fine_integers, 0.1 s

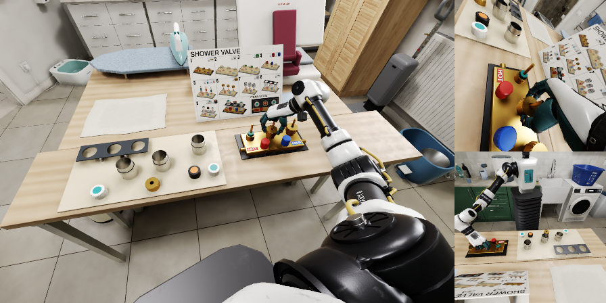R 491 -493 60, -1 -1 -100, 78 62 -1, 38, tips 16 22 124, 24 74 125, 5 75 125, -10 40 62, -21 39 56. Base. Camera 81 -43 630, 54 -32 -78, -48 -88 2
49075,-49339,5972,-13598,-28248,183,3761,1555,2174,12412,2383,7414,12511,512,7456,12510,-952,3995,6201,-2068,3931,5559,0,0,0

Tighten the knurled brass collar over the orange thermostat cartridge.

49073,-49385,6084,-19100,-24933,24,2310,1855,5374,11312,2179,5600,12108,612,5556,11910,-952,3995,5901,-2068,3931,5359,-1,-5,-1
